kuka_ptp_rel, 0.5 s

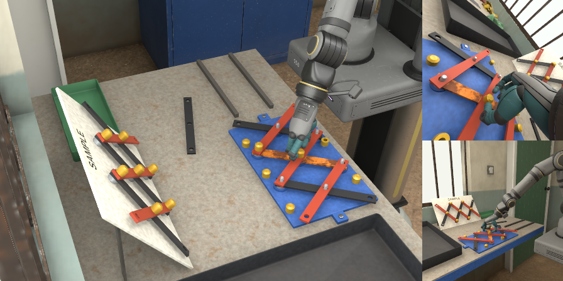R joints -50 16 -5 119 -32 9 41, 385 318 33, 0 0 -100, 82 57 0, 15, tips 14 20 90, 14 59 92, 6 37 62. Torso joints 477. Base. Camera 907 1035 830, -31 -68 -66, -92 40 2

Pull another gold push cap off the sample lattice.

PTP_REL {A1 -0.40, A2 -0.01, A3 -0.38, A4 0.23, A5 -0.39, A6 -0.20, A7 0.49}
GRIP(11.0)
SET_thumb({thumb_x -0.5, thumb_y 4.2, thumb_z -0.4})
SET_index({index_x 0.1, index_y -4.9, index_z 0.0})
